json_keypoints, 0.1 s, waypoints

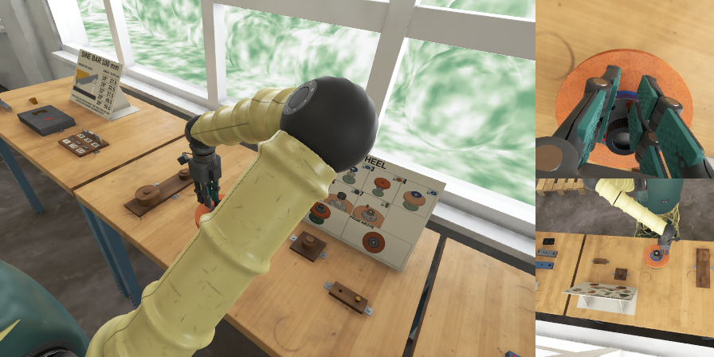R 635 -96 149, 0 0 -100, 96 -27 0, 20. Base. Camera 49 -470 760, 75 24 -61, 34 -94 5
{"arm": {"points": [635.5, -96.5, 269.2, 615.7, -91.1, 149.3, 654.5, -101.8, 149.2]}, "base": [0.0, 0.0, 0.000]}

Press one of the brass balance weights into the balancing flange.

{"arm": {"points": [636.2, -96.9, 265.5, 616.0, -91.5, 145.6, 654.9, -102.2, 145.3]}, "base": [-0.1, 0.0, -0.001]}
